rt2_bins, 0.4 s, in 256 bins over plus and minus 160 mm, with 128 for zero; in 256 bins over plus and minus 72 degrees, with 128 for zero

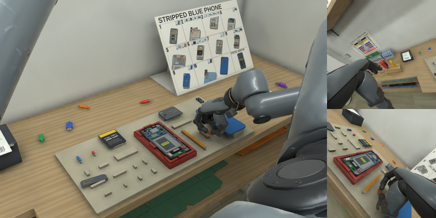R 352 -384 45, 0 -1 -100, 96 -27 0, 0, tips 17 34 107, 25 57 109, 6 44 68, -13 41 61. L 516 194 447, 0 0 -100, -100 0 0, 96, tips 17 13 122, 29 -106 123, 6 -107 125, -18 -107 121. Base. Camera 125 413 662, 36 -76 -55, -90 -43 1

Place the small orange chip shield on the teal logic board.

0 166 138 135 129 128 168 255 128 128 128 128 128 128 128 128 128 128 129 127 128 128 128 128 128 128 0 128 128 128 128 128 128 128 128 128 128 128 128 128 128 128
